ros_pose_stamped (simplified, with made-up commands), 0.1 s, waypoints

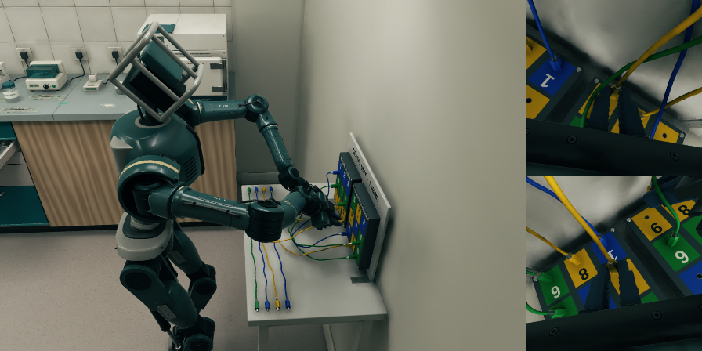R 602 -62 122, 71 24 -67, 3 93 36, 12. L 601 44 61, 70 -23 -67, -4 93 -36, 12. Base. Camera 272 -1084 1016, 6 82 -56, 100 -7 1
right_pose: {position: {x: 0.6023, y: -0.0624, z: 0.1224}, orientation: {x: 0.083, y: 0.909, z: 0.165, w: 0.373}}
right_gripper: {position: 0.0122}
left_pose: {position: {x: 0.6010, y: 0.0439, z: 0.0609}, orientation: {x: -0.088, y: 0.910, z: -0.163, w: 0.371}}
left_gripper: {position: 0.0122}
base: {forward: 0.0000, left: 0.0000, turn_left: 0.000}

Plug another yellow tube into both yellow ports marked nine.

right_pose: {position: {x: 0.6099, y: -0.0594, z: 0.1228}, orientation: {x: 0.073, y: 0.908, z: 0.176, w: 0.372}}
right_gripper: {position: 0.0002}
left_pose: {position: {x: 0.6080, y: 0.0409, z: 0.0604}, orientation: {x: -0.077, y: 0.909, z: -0.172, w: 0.371}}
left_gripper: {position: 0.0002}
base: {forward: 0.0009, left: 0.0000, turn_left: 0.000}
